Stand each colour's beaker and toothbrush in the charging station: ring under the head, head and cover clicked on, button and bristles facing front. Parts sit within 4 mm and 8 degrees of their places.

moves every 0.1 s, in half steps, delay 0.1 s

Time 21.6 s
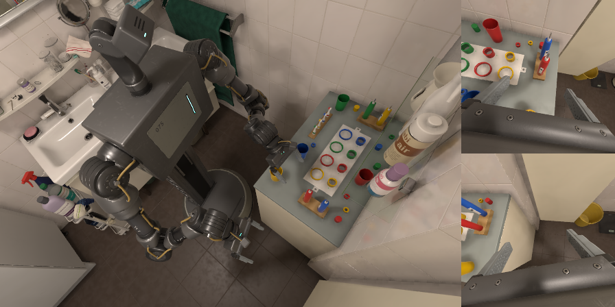C561 R489729275555580478463500407110e396727276 L528729343546578458432501427110e496723433

L486498490e498502484
hold
hold
hold
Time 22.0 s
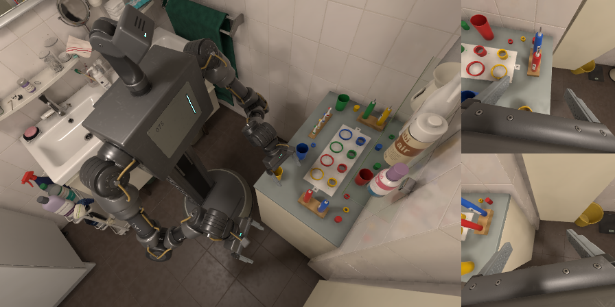C561 R489729275555580478463500407110e396727276 L525728341543579457429500430110e496724428

hold
B500500498
B499500493
B498500485
R498500500 B498500477
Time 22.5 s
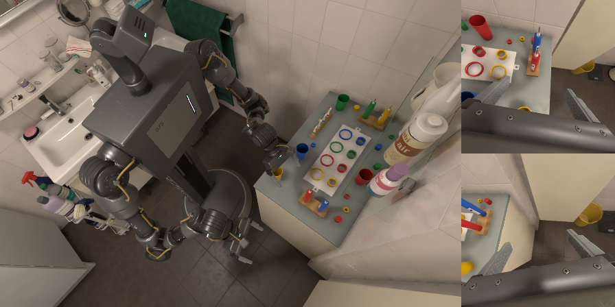C561 R487729274555580477461500408110e396727276 L525729340542579456428500430110e496724428

R496500499 L498498498 B497500470
B496500463
B495500456
L498500500 B495500449
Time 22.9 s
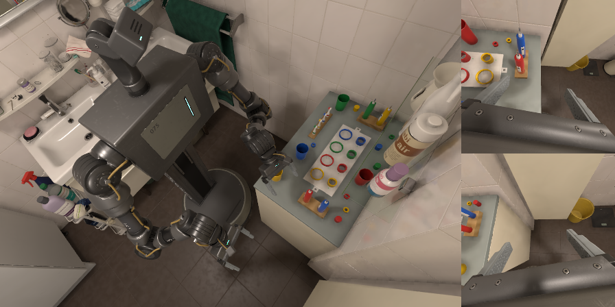C561 R476730267553580472453500412110e386727278 L520728329538579452422500437110e499724421

B494500443
L498500498 B494500439
R498500498 B493500433
B493501429
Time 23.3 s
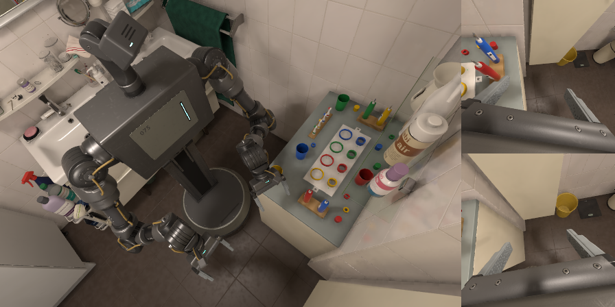C561 R453729258547580463439500421110e368727284 L507728311529579447412500452110e502723406

B492501424
B492501421
B492501420
B491501417
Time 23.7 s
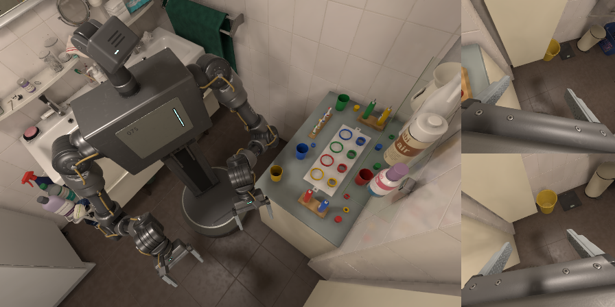C561 R422730252538580454422500437110e345727296 L487728292517579441404500473110e503723386

L500500500 B491501415
B491501415
B491501413
B491501415
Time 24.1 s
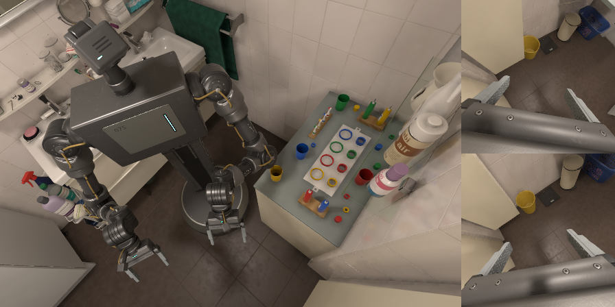C561 R387729254525580446409500458110e323727315 L459729276501579439400500498110e499723363

B492501416
B492501418
B492501421
B492501424
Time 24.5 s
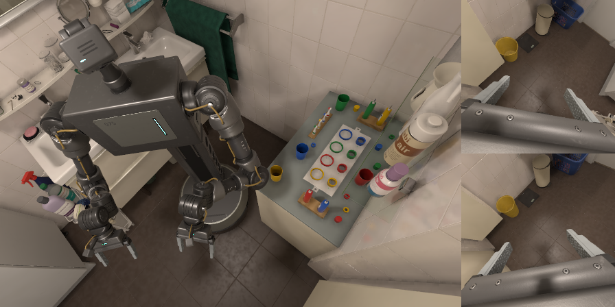C561 R353730264511580441402500482110e307727340 L429729268486579441403500522110e489723342

B492501426
B493501431
B494501437
L502500500 B494501442
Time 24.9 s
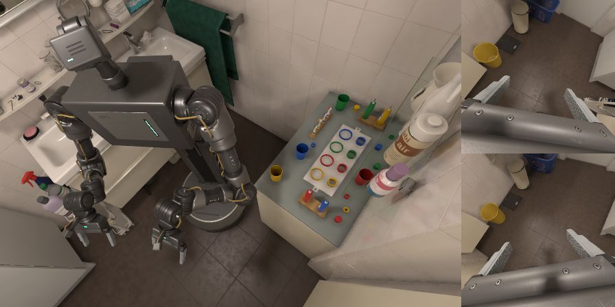C561 R327729279498580440400500503110e298727364 L402728267474579445409500542110e476723326

B494501447
R502500500 B495501453
B496500459
L502500500 B497500467
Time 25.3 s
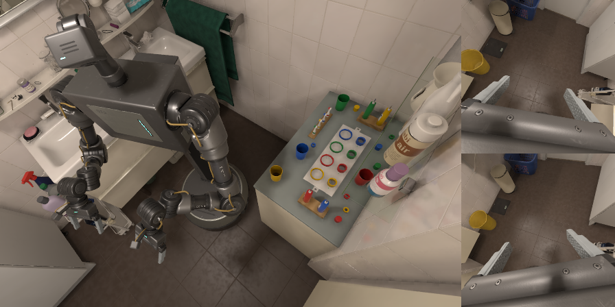C561 R312729293489580441402500518110e295727382 L384728270466579449417500556110e465723317

R502500498 B498500473
B498500481
B499500488
R502498500 L502500500 B499500495
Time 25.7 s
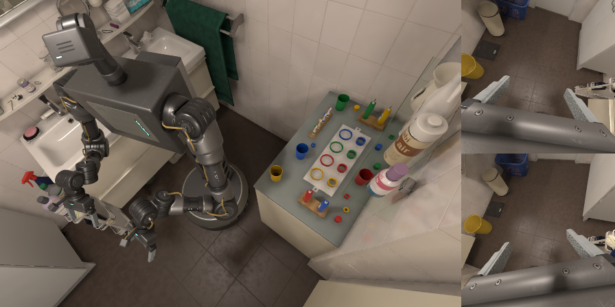C561 R305730300485580442403500525110e295727392 L375729272463579452421500562110e459724313

B493500500
B483500503
L503496504500500500500 B471500506
L503494510 B459500509
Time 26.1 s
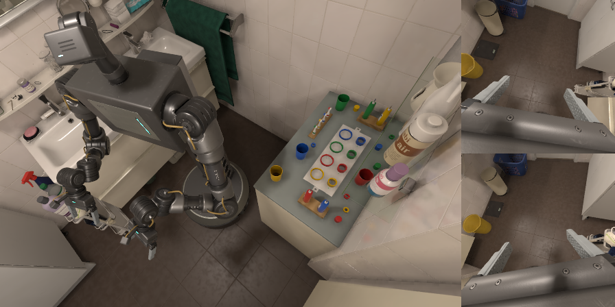C561 R306730304485581443403500526110e296727395 L376729275462580453422500562110e459724315

B449500511
B443499512
B437499512
B434499511
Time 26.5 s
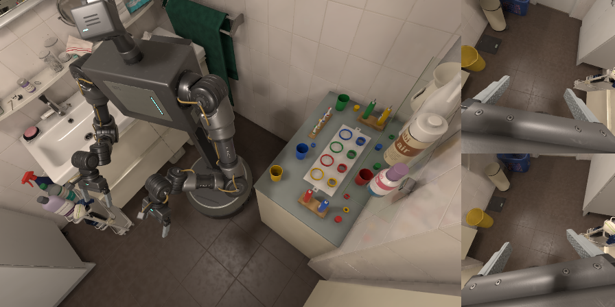C561 R317729323486580442403500523110e303727411 L389728296464579451420500560110e469724335

B432499510
B433499510
R500500502 B437499509
B444500508
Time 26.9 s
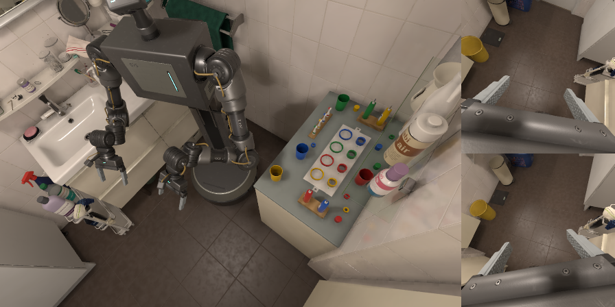C561 R330729347488580441402500520110e313727435 L402728323465579450418500557110e481724364

B451500507
B459500506
B470500506
B483500503
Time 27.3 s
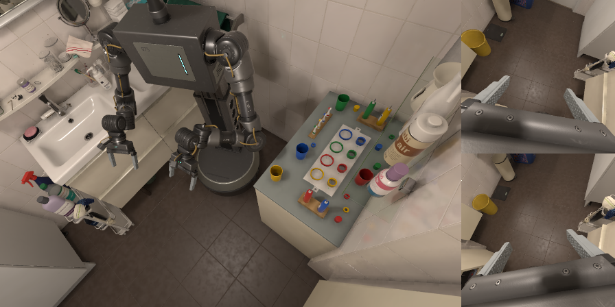C561 R338729364489580441402500518110e321727453 L411728341466579449417500556110e490724386

B494500502
B500500505
B501500512
B500500522
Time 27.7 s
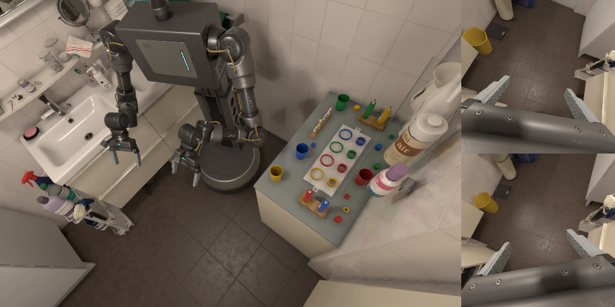C561 R341730365490580441401500517110e322727456 L413729343467579449416500554110e492724391

R505496503 B500500532
L505498503 B500500541
L504500499 B500500549
B500500557
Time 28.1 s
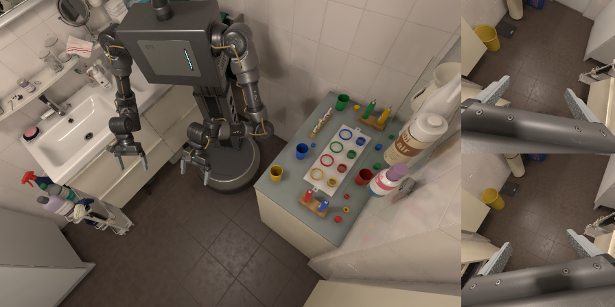C561 R352729357496580440400500507110e324727447 L427728343472579446411500545110e499724397

B500500564
B500500569
R504498501 B499500574
R504498501500498500500 L502500502 B499500577
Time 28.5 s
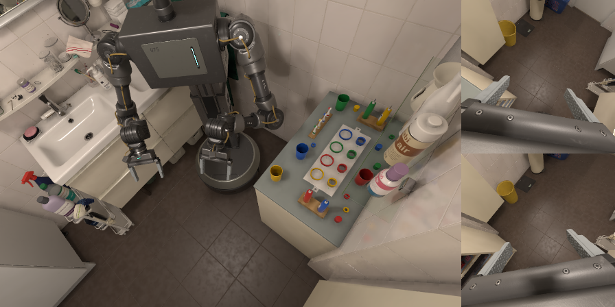C561 R375729345508580441401500487110e330727429 L451728346483579442404500527110e511724412

R502500500 L502500500 B500500580
B500500584
B500500583
L500500502500498500500 B500500583
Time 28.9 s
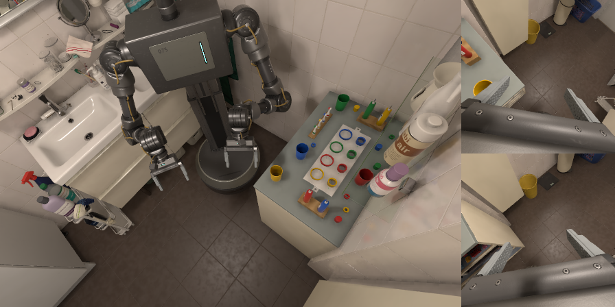C561 R407730337522580445407500463110e343727408 L480729356498580439400500504110e522724435

B500500584
B500500582
B500500577
B500500573
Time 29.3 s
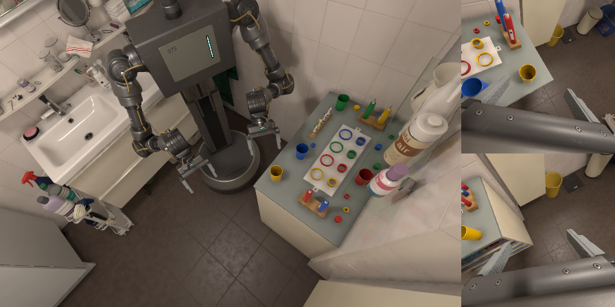C561 R439729337535580452419500442110e360727390 L506729373513579441402500479110e528723459

B500500569
B500500562
R498500500 B500500555
B499500549
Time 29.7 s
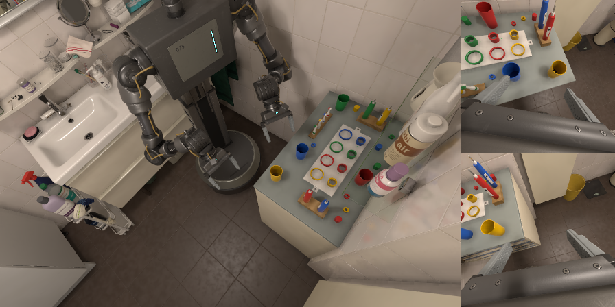C561 R465729343543580459432500427110e378727379 L523729391524579444408500460110e528723481

L498500498 B500500541
R498498500 B500500532
B500500522
R498500498 L500500498500502500500 B500500513
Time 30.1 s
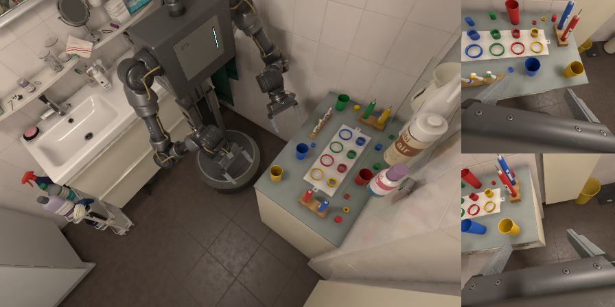C561 R479729348548580464440500420110e389727374 L532729402530579447413500450110e526723493

R496500499500502500500 L497498496 B502500506
B510500505
L502500498 B523500510
B538501518
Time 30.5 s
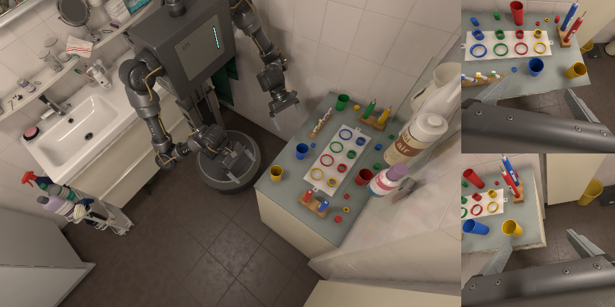C561 R482729348549580465441500419110e393727371 L534728403531579448414500449110e526724495

B549501524
R512506496 L510506497 B557501527
L504502499 B560502528
B559502530
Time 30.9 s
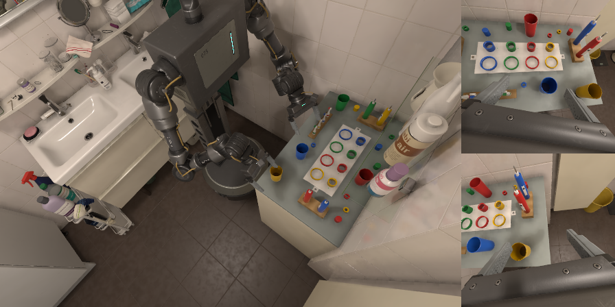C561 R509730338551580469448500415110e414727357 L556729397535580450418500443110e538724489

B554501526
B543501520
B531501516
R492494503 B517500509
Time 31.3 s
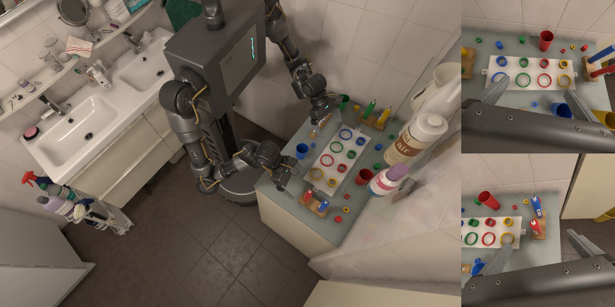C561 R535730330553581473454500411110e440727341 L577729393538580453423500436110e553724483

hold
L492494503
L494496501
hold
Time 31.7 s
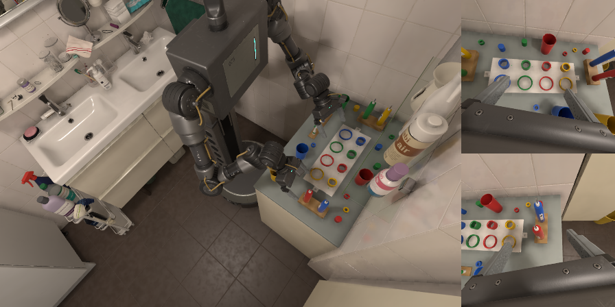C561 R536729330553580473455500411110e445727338 L578728392539579453423500436110e556724482

hold
hold
R498500500
hold
